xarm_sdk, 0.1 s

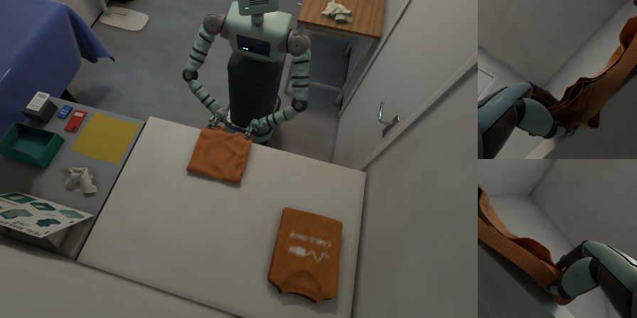R 579 -91 6, 100 0 8, -8 1 100, 3, tips 13 26 105, 19 42 105, 1 42 106. L 578 111 -5, 99 0 11, 11 0 -99, 19, tips 13 -22 107, 17 -56 104, 4 -51 107. Base. Camera 1285 292 1315, -40 -13 -91, -32 95 1
right.set_servo_cartesian([579.4, -90.8, 6.2, 85.2, 0.4, 90.1])
right.set_gripper_position(33)
right.move_thumb(13.1, 26.2, 104.7)
right.move_index(18.6, 42.1, 105.5)
right.move_middle(1.4, 41.7, 105.9)
left.set_servo_cartesian([578.4, 110.7, -5.0, -84.0, 0.1, -90.2])
left.set_gripper_position(201)
left.move_thumb(13.4, -22.0, 106.6)
left.move_index(17.1, -56.1, 104.0)
left.move_middle(4.1, -51.4, 107.2)
base.move(0.0, 0.0, 0.0)

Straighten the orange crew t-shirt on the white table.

right.set_servo_cartesian([579.9, -91.1, 5.0, 85.4, 0.4, 90.1])
right.set_gripper_position(0)
right.move_thumb(15.5, 53.8, 93.4)
right.move_index(15.9, 25.4, 97.4)
right.move_middle(4.2, 32.0, 100.6)
left.set_servo_cartesian([580.1, 110.1, -2.7, -83.8, 0.1, -90.2])
left.set_gripper_position(34)
left.move_thumb(16.4, -60.0, 92.4)
left.move_index(17.1, -54.0, 102.9)
left.move_middle(3.8, -33.3, 100.2)
